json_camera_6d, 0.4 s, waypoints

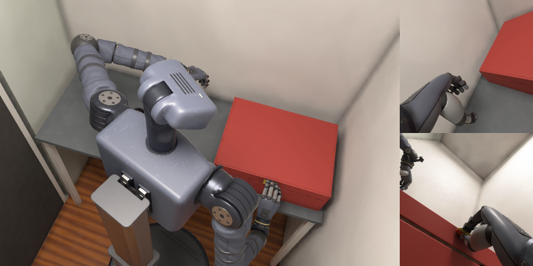R 273 203 1498, 28 -79 55, 7 -55 -83, 3, tips 14 36 124, 19 53 126, 5 54 125, -13 54 123, -28 50 110. L -11 -182 1569, 0 50 86, -79 53 -31, 58, tips 15 -10 125, 21 -83 125, 4 -83 125, -13 -84 122, -28 -85 109. Base. Camera 1484, 7 -55 -83
{"right": {"position": [0.273, 0.203, 1.498], "rotation": [-0.957, -0.272, 0.103, 0.067, -0.551, -0.832], "gripper": 0.003, "thumb": [0.014, 0.036, 0.124], "index": [0.019, 0.053, 0.126], "middle": [0.005, 0.054, 0.125], "ring": [-0.013, 0.054, 0.123], "little": [-0.028, 0.050, 0.110]}, "left": {"position": [-0.011, -0.182, 1.569], "rotation": [0.617, 0.679, -0.397, -0.787, 0.535, -0.309], "gripper": 0.058, "thumb": [0.015, -0.010, 0.125], "index": [0.021, -0.083, 0.125], "middle": [0.004, -0.083, 0.125], "ring": [-0.013, -0.084, 0.122], "little": [-0.028, -0.085, 0.109]}, "base": [0.000, 0.000, 0.000]}

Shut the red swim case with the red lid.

{"right": {"position": [0.272, 0.207, 1.506], "rotation": [-0.958, -0.269, 0.098, 0.076, -0.570, -0.818], "gripper": 0.000, "thumb": [0.019, 0.057, 0.115], "index": [0.020, 0.035, 0.119], "middle": [0.004, 0.050, 0.124], "ring": [-0.012, 0.049, 0.121], "little": [-0.028, 0.049, 0.110]}, "left": {"position": [-0.010, -0.182, 1.570], "rotation": [0.618, 0.678, -0.398, -0.786, 0.534, -0.310], "gripper": 0.059, "thumb": [0.015, -0.009, 0.125], "index": [0.021, -0.084, 0.126], "middle": [0.004, -0.083, 0.125], "ring": [-0.013, -0.084, 0.122], "little": [-0.028, -0.084, 0.109]}, "base": [0.000, 0.000, 0.000]}
